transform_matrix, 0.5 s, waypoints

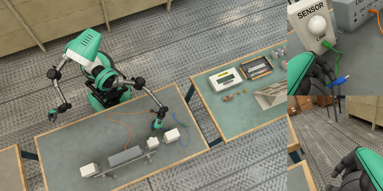R 596 56 101, 67 22 -71, 35 -94 3, 6, tips 15 32 125, 16 62 125, 6 44 74, -10 40 66, -21 39 59. L 9 699 31, 28 -30 -91, -73 -68 0, 1, tips 18 -35 105, 19 -57 107, 6 -45 63, -10 -41 57, -22 -41 51. Base. Camera 375 984 1948, -25 -26 -93, -71 71 -1
right matrix: 0.656 0.350 0.669 0.596 0.271 -0.936 0.224 0.056 0.705 0.034 -0.709 0.101; gripper: 0.006; thumb: 0.015 0.032 0.125; index: 0.016 0.062 0.125; middle: 0.006 0.044 0.074; ring: -0.010 0.040 0.066; little: -0.021 0.039 0.059
left matrix: 0.621 -0.731 0.282 0.009 -0.667 -0.682 -0.299 0.699 0.411 -0.002 -0.912 0.031; gripper: 0.001; thumb: 0.018 -0.035 0.105; index: 0.019 -0.057 0.107; middle: 0.006 -0.045 0.063; ring: -0.010 -0.041 0.057; little: -0.022 -0.041 0.051
base: 0.000 0.000 0.000

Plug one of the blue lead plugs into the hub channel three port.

right index: 0.015 0.062 0.125; middle: 0.006 0.044 0.073
left matrix: 0.621 -0.732 0.282 0.009 -0.667 -0.682 -0.300 0.700 0.412 -0.002 -0.911 0.040; gripper: 0.000; thumb: 0.018 -0.038 0.105; index: 0.019 -0.054 0.106; ring: -0.010 -0.043 0.056; little: -0.021 -0.041 0.051
